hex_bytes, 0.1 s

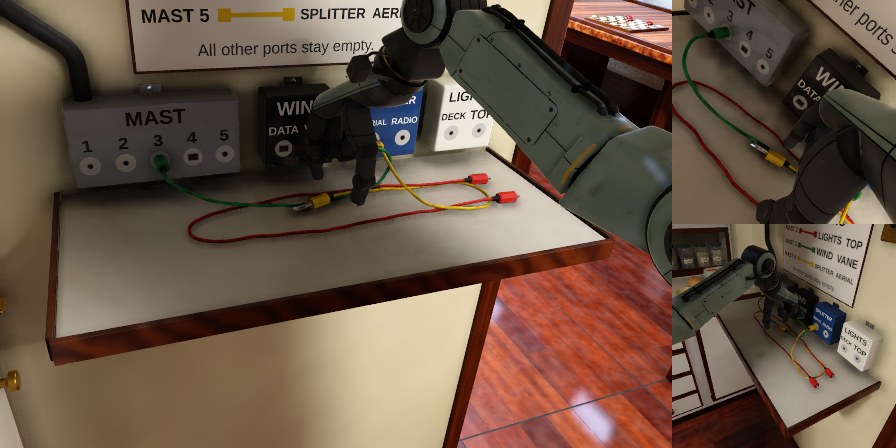R 25 357 699, -3 99 -10, -59 7 80, 46, tips 20 11 148, 20 101 149, 8 53 90, -13 48 80. Camera 415, 3 52 85, 100 -6 0

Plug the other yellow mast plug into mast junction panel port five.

7FF81781E80680F81C99A800800800800800800800800800800800800
